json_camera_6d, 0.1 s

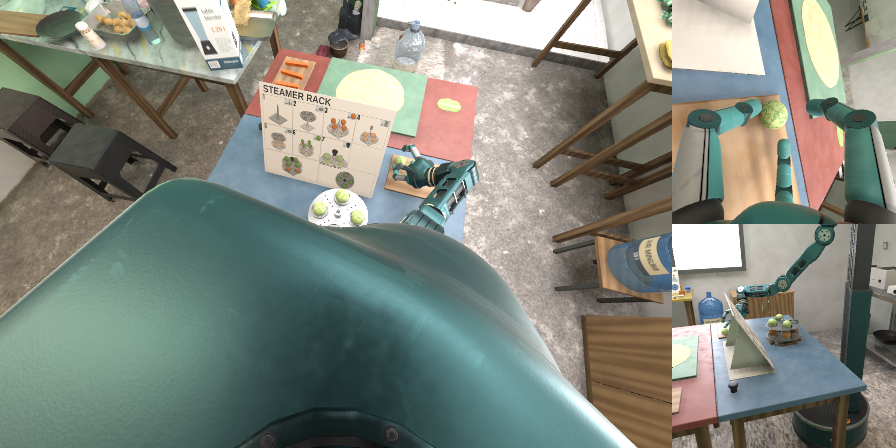R 250 -231 829, -22 -59 78, 77 -59 -23, 61, tips 0 -39 153, 33 19 152, -34 20 152. Base. Head 37 70. Camera 761, 0 -35 -94
{"arm": {"position": [0.250, -0.231, 0.829], "rotation": [-0.600, -0.551, -0.580, 0.770, -0.594, -0.232], "gripper": 0.061, "thumb": [0.000, -0.039, 0.153], "index": [0.033, 0.019, 0.152], "middle": [-0.034, 0.020, 0.152]}, "base": [0.000, 0.000, 0.000], "head": [0.651, 1.217]}

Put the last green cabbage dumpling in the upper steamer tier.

{"arm": {"position": [0.247, -0.237, 0.838], "rotation": [-0.600, -0.551, -0.580, 0.770, -0.594, -0.231], "gripper": 0.060, "thumb": [0.000, -0.038, 0.153], "index": [0.033, 0.019, 0.152], "middle": [-0.033, 0.019, 0.152]}, "base": [0.000, 0.000, 0.000], "head": [0.651, 1.217]}
